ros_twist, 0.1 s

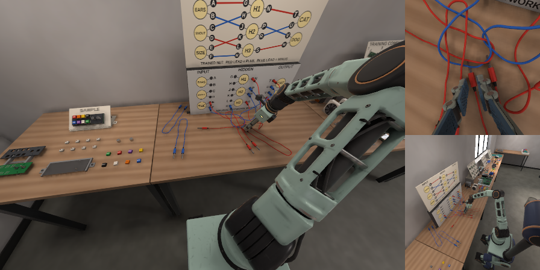R 532 -215 43, 30 25 -92, 62 -78 -1, 20. Base. Head -7 47. Camera -1 125 592, 67 -9 -73, -13 -99 0

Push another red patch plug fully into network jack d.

twist: {linear: {x: -0.001, y: 0.001, z: -0.053}, angular: {x: 0.00, y: 0.00, z: 0.00}}
gripper: {position: 0.020}
cmd_vel: {linear: {x: 0.000, y: 0.000}, angular: {z: 0.00}}
head: {pan: 0.00, tilt: 0.00}
